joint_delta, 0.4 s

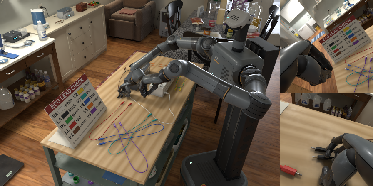R joints 51 70 -79 67 -121 35 -88, 630 -433 10, 20 26 -95, 58 -81 -10, 11, tips 17 27 108, 26 65 108, 6 44 75, -13 40 66. L joints 76 78 -54 116 82 -56 30, 614 141 426, 16 -10 -98, -84 52 -19, 0, tips 16 -42 122, 24 -52 125, 6 -51 124, -13 -52 121. Torso joints 702. Base. Camera 905 1117 1129, -21 -80 -57, -97 25 0

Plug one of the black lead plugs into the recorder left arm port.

R495500497511490501512501t500500500i500503503m500500500r500500500 L501496499496499499499500t500500500i500502499m500500499r500500500
